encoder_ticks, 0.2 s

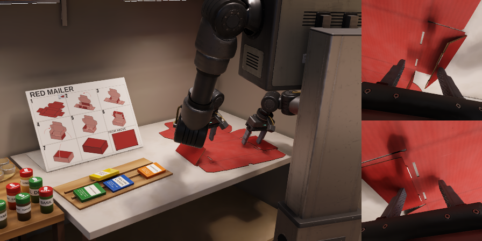R joints 17 4 -18 74 -34 -66 41, 545 -121 24, 29 17 -94, -20 97 11, 71. L joints 12 7 -24 94 -41 -82 78, 490 126 73, 32 -3 -95, -20 97 -10, 70. Torso joints 926. Base. Camera -1029 740 741, 89 -30 -34, -31 -95 5
2246,2090,1843,2890,1665,1293,2513,71,2184,2127,1777,3118,1585,1110,2935,70,926,0,0,2048

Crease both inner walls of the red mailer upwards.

2248,2086,1856,2870,1656,1308,2510,70,2212,2167,1682,3055,1650,1206,2969,70,925,0,0,2048
